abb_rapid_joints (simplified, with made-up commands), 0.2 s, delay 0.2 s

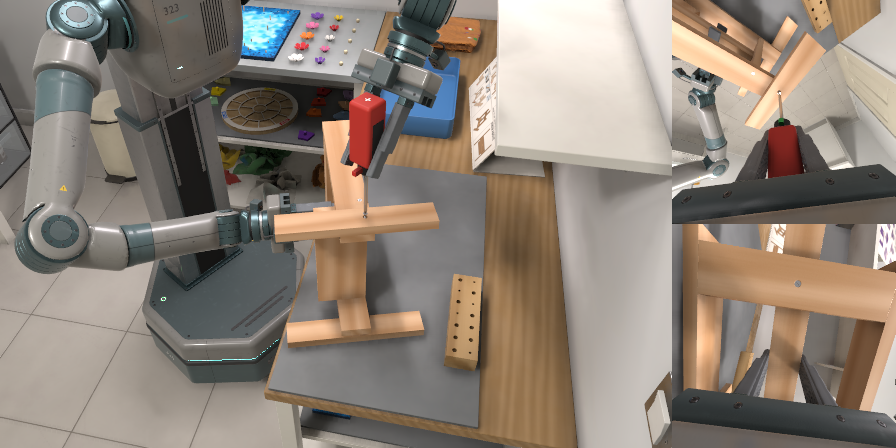R joints 60 43 -107 114 110 39 35, 589 -15 958, 65 76 0, -4 4 100, 50. L joints 100 9 -80 63 -68 72 145, 718 -125 1243, 5 -60 -80, 100 2 5, 42. Torso joints 770. Base. Camera 1178 -665 1818, -49 51 -71, 73 68 -1
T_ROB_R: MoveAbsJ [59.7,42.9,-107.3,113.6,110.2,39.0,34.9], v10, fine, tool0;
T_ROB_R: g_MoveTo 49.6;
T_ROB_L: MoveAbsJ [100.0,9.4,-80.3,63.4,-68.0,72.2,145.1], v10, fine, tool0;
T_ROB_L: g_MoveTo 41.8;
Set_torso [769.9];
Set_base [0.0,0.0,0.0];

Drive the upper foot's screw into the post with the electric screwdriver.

T_ROB_R: MoveAbsJ [59.9,43.0,-107.3,113.8,110.6,39.1,34.6], v10, fine, tool0;
T_ROB_R: g_MoveTo 39.5;
T_ROB_L: MoveAbsJ [98.7,8.9,-80.8,62.8,-68.2,72.0,144.2], v60, fine, tool0;
T_ROB_L: g_MoveTo 31.6;
Set_torso [768.8];
Set_base [0.1,0.0,0.0];
